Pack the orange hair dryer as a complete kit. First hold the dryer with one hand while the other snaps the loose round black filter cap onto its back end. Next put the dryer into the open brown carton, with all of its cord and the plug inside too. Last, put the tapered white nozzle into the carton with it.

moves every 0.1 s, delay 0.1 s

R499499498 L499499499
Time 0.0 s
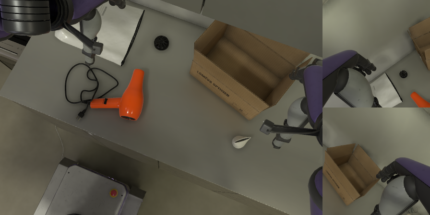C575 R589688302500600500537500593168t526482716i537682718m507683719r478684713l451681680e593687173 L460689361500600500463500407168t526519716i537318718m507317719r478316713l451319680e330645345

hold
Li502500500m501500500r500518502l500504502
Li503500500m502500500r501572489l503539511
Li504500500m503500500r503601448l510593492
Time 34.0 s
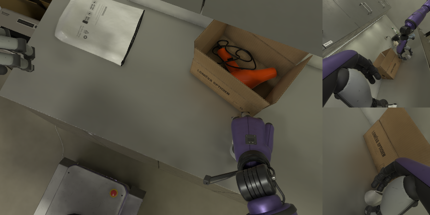C575 R577773292521598501506497600064t526537717i541627719m511627719r483570616l462568605e590696136 L402680329537591516408539491070t526467717i542370719m511370719r483429616l463432604e231670330

Rt500503500i500496500m500497500
Rt500504500m500496500
Ri500496500m500496500
Rt500503500i500496500m500496500
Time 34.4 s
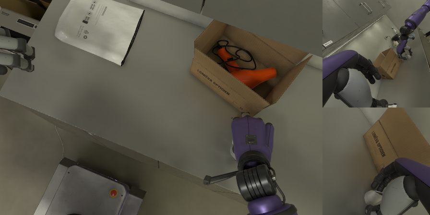C575 R577773292521598501506497600057t527540717i541623719m511624719r483570616l462568605e590696136 L402680329537591516408539491070t526467717i542370719m511370719r483429616l463432604e231670330

Rt500503500i500496500m500496500
Ri500496500m500496500
Rt500503500i500496500m500496500
Rt499503500i500496500m500496500
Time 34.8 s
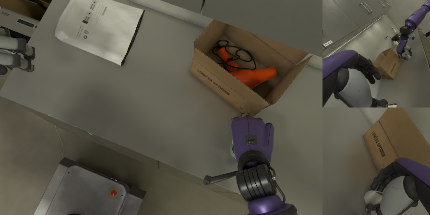C575 R577773292521598501506497600048t527544717i541617719m511618719r483570616l462568605e590696136 L402680329537591516408539491070t526467717i542370719m511370719r483429616l463432604e231670330

Rt499503500i500496500m500496500
Rt500503500i500496500m500496500
Rt500503500i500496500m500496500
Rt500499500i500501500m500496500
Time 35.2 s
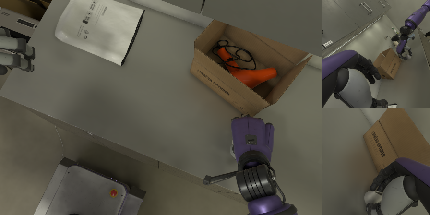C575 R577773292521598501506497600041t526547717i541613719m511613719r483570616l462568605e590696136 L402680329537591516408539491070t526467717i542370719m511370719r483429616l463432604e231670330

Ri500501500m500496500
Rm500496500
Rt501504500i500498500m500501500r500500499l501500499
Rt501510498i500495499m500499499r500501496l501501496
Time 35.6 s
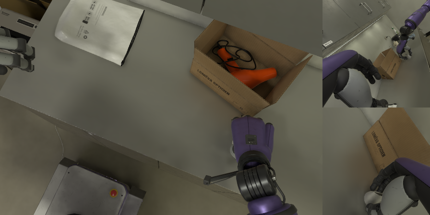C575 R577773292521598501506497600041t526545717i541614719m511609719r483570616l462568605e590696136 L402680329537591516408539491070t526467717i542370719m511370719r483429616l463432604e231670330

Rt501513497i499494498m500497498r500500495l501501495
Rt500508499i499496499r500500495l501501496
R499496499t500508499i499495499r500500495l501501496
R496481501501496499500r500501495l501501496
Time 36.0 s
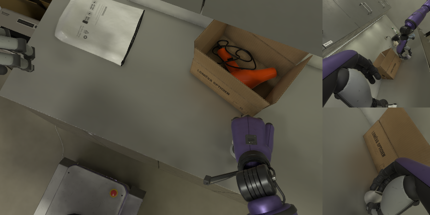C575 R577773292521598501506497600037t526548717i541613719m511610719r483571610l463570599e590696136 L402680329537591516408539491070t526467717i542370719m511370719r483429616l463432604e231670330

R492464503502492498500r500501495l501501496
R490451504502490497500t501510498m500496499r499501495l500501496
R489447505502489497500t501510498i500496499m500495499r499501495l500501496
R491446507502489498500t501510498i499495499m500495499r499501495l500501496
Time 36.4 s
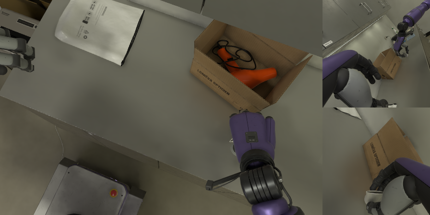C575 R574756294524597507493494600034t526550717i541611719m511610718r483571603l463571593e590693136 L402680329537592515408539491070t526467717i542370719m511370719r483429616l463432604e232670330

R493447508501489498500r500502496l500501497
R494446510501489498500t501512498i499493499m500493498l500501498
R495446513501489499500r499503498e506508535
R497447515502489499500t501512497e505508541
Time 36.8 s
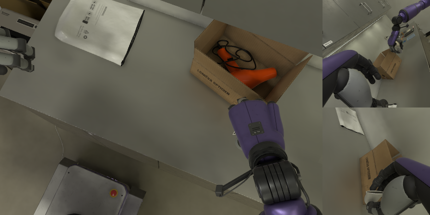C575 R571733299526595514476493597033t526551718i541610719m511609719r483573599l462573590e591692140 L402680329537591516408539491070t526467717i542370719m511370719r483429616l463432604e231670330

R499448518502488498500e504511550
R503451523501488498500e504511555
R507456529501489498500
R512465536501489498500
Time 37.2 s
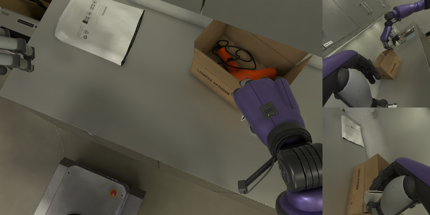C575 R572711309526594521457492590032t526551717i541610720m511609719r482574598l461573589e593693154 L402680329537591516408539491070t526467717i542370719m511370719r483429616l463432604e231670330

R516476542502488497500
R518495544502488497500
R518513544502488497500
R517528542502489496500
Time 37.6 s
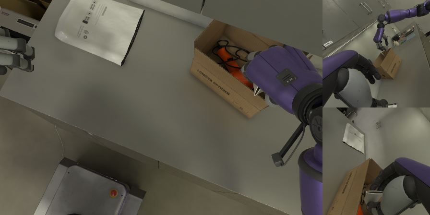C575 R580705330522594527437493578032t526551717i541610720m511609719r482574598l461573589e591696183 L402680329537591516408539491070t526467717i542370719m511370719r483429616l463432604e231670330

R514537538502490496500
R512541534502490496500e488518536
R511542532502490496500e487516535
R511543531502490497500e485517538
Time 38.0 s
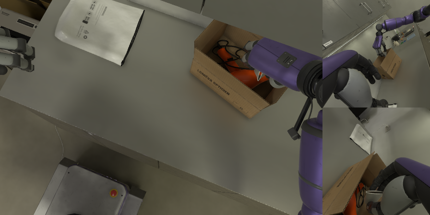C575 R585721347520593531424495565032t526551717i541610720m511609719r482574598l461573589e587702198 L402680329537591516408539491070t526467717i542370719m511370719r483429616l463432604e231670329

R511545531502490497500e483516542
R510546531501491496500e481512544
R509543529501492496500
R508539525501492496500
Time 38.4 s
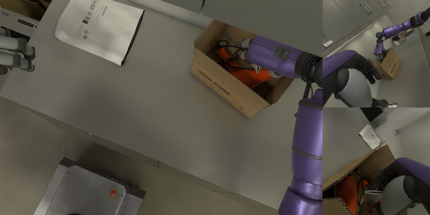C575 R590741361516593534414496551032t526551717i541610720m511609719r482574598l461573589e580707213 L402680329537591516408539491070t526467717i542370719m511370719r483429616l463432604e231670330

R507537520500493496500
R506535516500494496500
R504533512500495496500
R503529508500496496500
